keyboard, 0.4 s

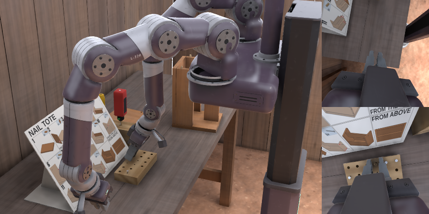R -112 854 1416, -40 90 15, 37 0 93, 22. L -166 775 1016, 18 85 49, 93 1 -36, 13. Base. Camera 1663, 0 42 91, 100 0 0

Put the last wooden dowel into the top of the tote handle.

R> f1 x22
